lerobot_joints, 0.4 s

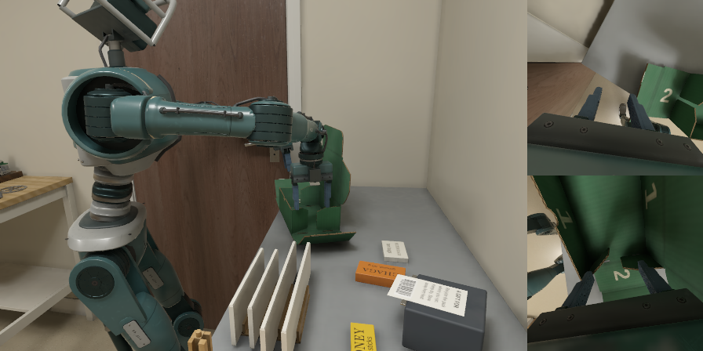R joints 85 16 -99 76 87 -79 -26, 513 -52 87, 1 -1 -100, 100 -6 1, 79. L joints 68 53 -71 82 74 -82 23, 545 347 103, 14 -1 -99, -6 -100 0, 46. Torso joints 447. Base. Camera 219 -963 434, 16 95 -26, 98 -18 -4
{"right_j1.pos": 85.0, "right_j2.pos": 16.1, "right_j3.pos": -98.9, "right_j4.pos": 76.2, "right_j5.pos": 87.2, "right_j6.pos": -79.5, "right_j7.pos": -25.5, "right_grip.pos": 72, "left_j1.pos": 68.3, "left_j2.pos": 53.0, "left_j3.pos": -70.9, "left_j4.pos": 81.6, "left_j5.pos": 73.9, "left_j6.pos": -82.0, "left_j7.pos": 23.0, "left_grip.pos": 42, "t1.pos": 447.2, "forward.pos": 0.0, "left.pos": 0.0, "turn_left.pos": 0.0}

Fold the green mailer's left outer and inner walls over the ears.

{"right_j1.pos": 83.9, "right_j2.pos": 15.8, "right_j3.pos": -99.3, "right_j4.pos": 75.4, "right_j5.pos": 86.8, "right_j6.pos": -78.3, "right_j7.pos": -25.6, "right_grip.pos": 72, "left_j1.pos": 66.3, "left_j2.pos": 52.0, "left_j3.pos": -71.3, "left_j4.pos": 79.5, "left_j5.pos": 73.1, "left_j6.pos": -79.5, "left_j7.pos": 22.0, "left_grip.pos": 42, "t1.pos": 446.4, "forward.pos": 0.0, "left.pos": 0.0, "turn_left.pos": 0.0}
